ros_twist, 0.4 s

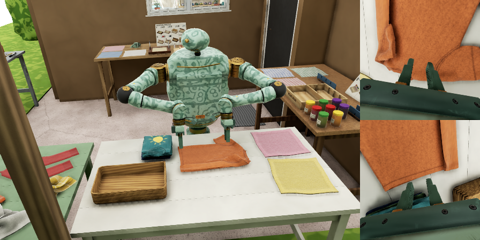R 429 -145 878, 26 1 -97, 97 -2 26, 28. L 403 121 878, 27 0 -96, -96 0 -27, 29. Base. Camera 1702 -194 1736, -88 4 -48, 7 100 -5

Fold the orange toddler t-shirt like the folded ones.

right_twist: {linear: {x: -0.001, y: 0.000, z: 0.001}, angular: {x: 0.00, y: 0.00, z: 0.00}}
right_gripper: {position: 0.028}
left_twist: {linear: {x: -0.001, y: 0.000, z: 0.001}, angular: {x: 0.00, y: 0.00, z: 0.00}}
left_gripper: {position: 0.029}
cmd_vel: {linear: {x: -0.120, y: 0.000}, angular: {z: -0.002}}
